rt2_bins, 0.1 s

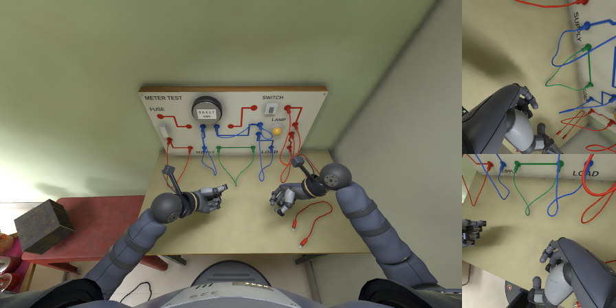R 336 -141 129, -55 59 -59, 76 7 -64, 16, tips 17 25 106, 17 69 107, 6 44 75, -10 40 66, -22 39 60. L 398 17 158, 40 -90 -17, -22 -27 94, 17, tips 17 -24 107, 17 -69 108, 7 -43 74, -10 -40 66, -22 -39 60. Base. Head 0 52. Camera 126 0 695, 62 0 -78, 0 -100 0

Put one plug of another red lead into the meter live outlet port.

0 123 122 123 135 119 142 211 128 128 128 128 128 128 128 128 128 128 128 128 128 128 128 128 128 128 128 128 128 210 128 128 128 128 128 128 128 128 128 128 128 128 128 128 128 128 128 128 128 128
